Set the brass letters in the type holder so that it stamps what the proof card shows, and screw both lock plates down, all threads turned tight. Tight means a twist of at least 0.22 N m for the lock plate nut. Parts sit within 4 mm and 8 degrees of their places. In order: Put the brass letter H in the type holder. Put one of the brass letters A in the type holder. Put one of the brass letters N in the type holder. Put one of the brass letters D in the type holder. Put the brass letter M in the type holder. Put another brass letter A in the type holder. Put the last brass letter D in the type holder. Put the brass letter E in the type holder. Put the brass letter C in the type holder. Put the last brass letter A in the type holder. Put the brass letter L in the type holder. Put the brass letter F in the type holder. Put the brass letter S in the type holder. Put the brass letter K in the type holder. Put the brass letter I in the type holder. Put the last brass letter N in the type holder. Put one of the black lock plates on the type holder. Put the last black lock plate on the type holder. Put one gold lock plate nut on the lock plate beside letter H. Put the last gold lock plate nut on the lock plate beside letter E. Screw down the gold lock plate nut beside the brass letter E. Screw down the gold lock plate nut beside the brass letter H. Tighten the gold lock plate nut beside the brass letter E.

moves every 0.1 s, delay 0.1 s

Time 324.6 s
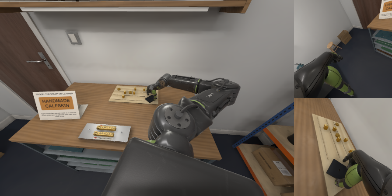C542 R512634396499600498437500578043t515508625i515586626m507544575r490540566l479539559e580567327 L393556176501600500593499464096t515512623i521394624m504394625r487393622l472396602e438553110 E430542

R499507500
R499503500
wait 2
R499500500
R499501500
hold
Ri500500499
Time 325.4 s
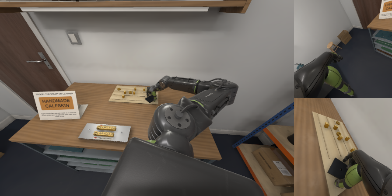C542 R512637396498600498437500578043t515507624i515586626m507544575r490540566l479539559e579567328 L393556176501600500593499464096t515512623i521394624m504394625r487393622l472396602e438553110 E430542

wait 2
Rt500504500i500494500
hold
Ri500494500
Rt500504500i500495500
Ri500495500
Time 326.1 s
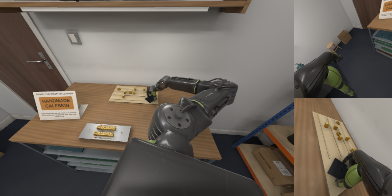C542 R512637396498600498437500577039t515509624i515581625m507544575r490540566l479539559e579567328 L393556176501600500593499464096t515512623i521394624m504394625r487393622l472396602e438553110 E430542

Rt500504500i500499500
Rt501502500i501497500m500500499r500500499
Rt501507500i501493500m500500497r500500498l500500498
R500502500t501509500i501491500r500500497l501500497
Ri501491499m500500497r500500497
R500501500t500510499i500491499m500500497r500500497l501501498
Rm500500497r500500497l500500498
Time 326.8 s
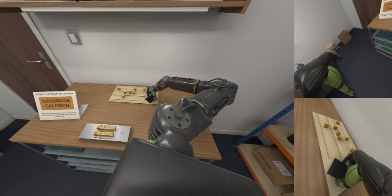C542 R512637396498600498437500578037t515510625i515579625m507544571r491540563l479539556e579567328 L393556176501600500593499464096t515512623i521394624m504394625r487393622l472396602e438553110 E430542

Rm500500497r500500497l500500498
hold
Ri501491499m500500497r500500497l500501498
hold
Rm500500497r499501498l500501498
hold
Rm500501498r500501499l500501498
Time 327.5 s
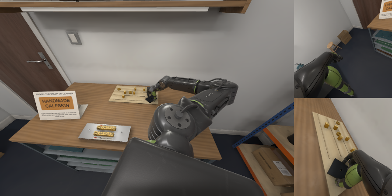C542 R512637396498600498437500577036t515510624i515578625m507544565r490540558l479541552e579567328 L393556176501600500593499464096t515512623i521394624m504394625r487393622l472396602e438553110 E430542

Rt501511500i501490499m500501498r500501499
R500500500
R500499500r500501499
R499497500i501489499r500501499
R499495500
R499494500
R499495500
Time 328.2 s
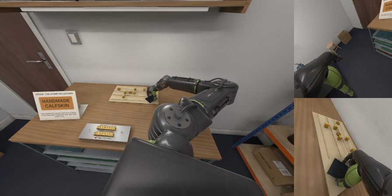C542 R512636396498600498437501578037t515510625i515578625m507545563r490542556l478542551e580567327 L393556176501600500593499464096t515512623i521394624m504394625r487393622l472396602e438553110 E430542

hold
R499498499
hold
hold
R499493500
R498486498500499500500t500510499i501491499r499501500
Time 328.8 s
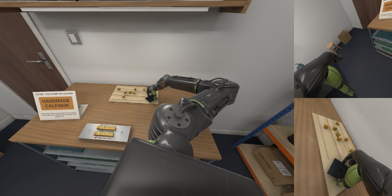C542 R512635396498600498437500578037t515510625i515578625m507545563r490542556l478542551e580567327 L393556176501600500593499464096t515512623i521394624m504394625r487393622l472396602e438553110 E430542

R493481489500491500500
R487479480500482500500t500509499i501492499e504497495
R483484471500475500500e503503495
R479491466500470500500m500500501l500500501
R478495464499468500500t500508500i500492499
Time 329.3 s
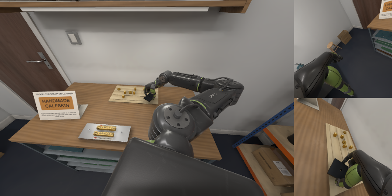C542 R507626388499600498420500560037t515510624i515579625m507545563r490543556l478542551e581565325 L393556176501600500593499464096t515512623i521394624m504394625r487393622l472396602e438553110 E430542

R477497463499467500500
R477498464500467500500
R477499464500467500500e491507511
R478499464499467500500e488507514
R478499463499468500500e485503517
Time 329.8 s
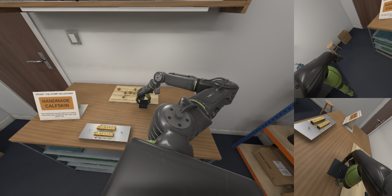C542 R495625368501600497400501503037t515510625i515578625m507545564r489543556l478542551e579568329 L393556176501600500593499464096t515512623i521394624m504394625r487393622l472396602e438553110 E430542

R478499463499468500500e484498519
R478500463499468500500e480497522
R477499464500468500500e476497524
R478499464500468500500
R478499464499468500500
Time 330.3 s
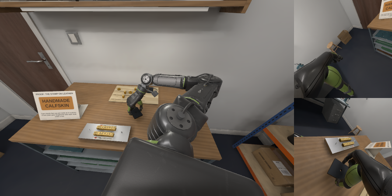C542 R483625348502600497417500444037t515510625i515578625m507545564r489543556l478542551e569567340 L393556176501600500593499464096t515512623i521394624m504394625r487393622l472396602e438553110 E430542

R478500463499468500500
R478501463500468500500
R479501464500469500500
R481502466499471500500
R484503471499475500500
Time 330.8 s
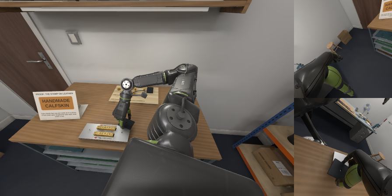C542 R472626329504600499465500406037t515510625i515578625m507545564r489543556l478542551e547561355 L393556176501600500593499464096t515512623i521394624m504394625r487393622l472396602e438553110 E430542

R489504482500484500500
R495504492500493500500
R499502498
hold
hold
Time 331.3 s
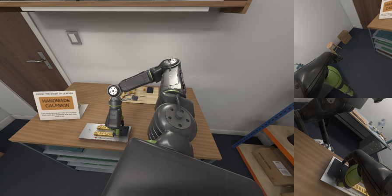C542 R467628320504600500491500400037t515510625i515578625m507545564r489543556l478542551e532557359 L393556176501600500593499464096t515512623i521394624m504394625r487393622l472396602e439553110 E430542

hold
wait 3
R501499500
hold
hold
hold
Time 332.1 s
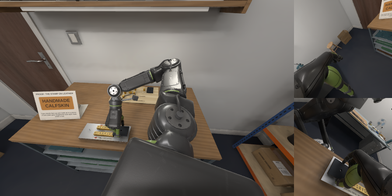C542 R467628320504600499490500400037t515510625i515578625m507545564r489543556l478542551e532557359 L393556176501600500593499464096t515512623i521394624m504394625r487393622l472396602e439553110 E430542

R501499499
R501500498
R501501498
R501503499
R500505500
R500505500
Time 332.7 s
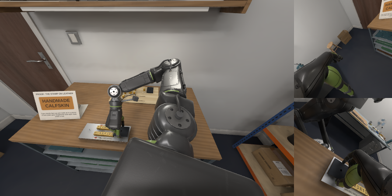C542 R467629320504600499490500400037t515510625i515578625m507545564r489543556l478542551e532558359 L393556176501600500593499464096t515512623i521394624m504394625r487393622l472396602e439553110 E430542

R500504500
R500504500
R500505500
R500505500
R500503500
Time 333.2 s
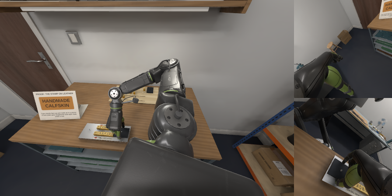C542 R467632320504600499490500400037t515510625i515578625m507545564r489543556l478542551e531558359 L393556176501600500593499464096t515512623i521394624m504394625r487393622l472396602e439553110 E430542

R500499500
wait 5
Ri501493500m500500501r500500501
R501500500t500504500i500497500
Rt500499500i500500499m500500499r500500499
Rt500497500i500502500m500500499r500500499
R500498500t500496500i500504500
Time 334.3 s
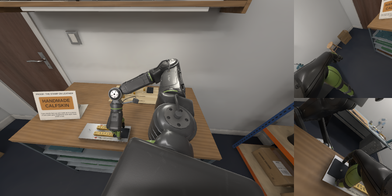C542 R467633320504600499490500400039t514509625i515579625m507545564r490543557l478542552e531558360 L393556176501600500593499464096t515512623i521394624m504394625r487393622l472396602e439553110 E430542

R500493500t500493500i500510500m500499503r500499502l500500501
R501486502t500496500i500508500m500499507r501497503l501498505
R506482513500505500500t500499500m500498507r500498506l500499504
R511481526500511501500t501502500m500500506r500500504l501497504
R516486538500517501500m500500504r500500503l501498503
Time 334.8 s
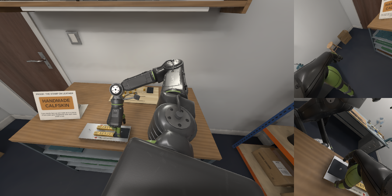C542 R469627324504600499485500401048t514504625i515589625m507543570r490540561l478540556e535558359 L393556176501600500593499464096t515512623i521394624m504394625r487393622l472396602e439553110 E430542

R520492547500520500500r500500502l501499503
R522495552500522500500m500500502r500500502
R522497555501523500500r500500502e532510483
R523499557501524500500r500500502e525511485
R523499558501525500500l500500501
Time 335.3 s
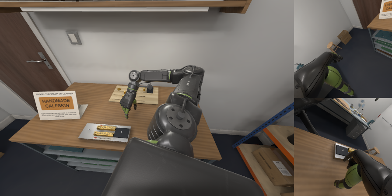C542 R480623350502600498447500415047t515505625i515589625m507543574r490540565l479539559e556563350 L393556176501600500593499464096t515512623i521394624m504394625r487393622l472396602e438553110 E430542

R524499559501526500500
R524499560501526500500
R524500560501526500500
R523499560502525500500e499503500
R522499559502525499500
